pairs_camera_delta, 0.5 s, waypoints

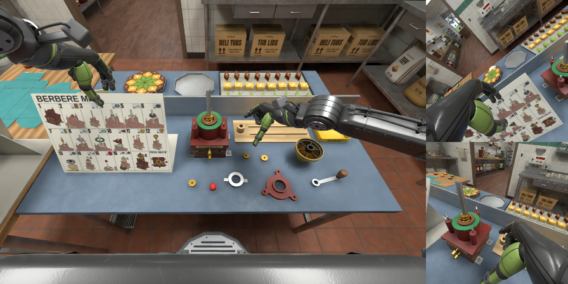R 127 -46 570, -48 55 68, -13 -82 56, 72, tips 15 -13 123, 15 105 124, 6 44 74, -10 40 66, -22 39 60. L -274 -123 426, 0 58 81, 0 81 -58, 42, tips 15 -18 125, 24 -75 126, 6 -75 125, -9 -40 66, -21 -39 60. Base. Head 0 54. Camera 617, 0 -58 -81

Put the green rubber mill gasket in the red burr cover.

R: position x=-93 y=-73 z=-12 rotation rx=+0.3 ry=-9.8 rz=-14.8 grip=-1 thumb thumb_x=+0 thumb_y=+0 thumb_z=+0 index index_x=+0 index_y=+0 index_z=+0 middle middle_x=+0 middle_y=+0 middle_z=+0 ring ring_x=+0 ring_y=+0 ring_z=+0 little little_x=+0 little_y=+0 little_z=+0 | L: position x=+0 y=+0 z=+0 rotation rx=+0.0 ry=+0.1 rz=+0.0 thumb thumb_x=+0 thumb_y=-1 thumb_z=+0 index index_x=+0 index_y=+0 index_z=+0 middle middle_x=+0 middle_y=+0 middle_z=+0 ring ring_x=+0 ring_y=+0 ring_z=+0 little little_x=+0 little_y=+0 little_z=+0 | base forward=+0 left=+0 turn_left=+0.0
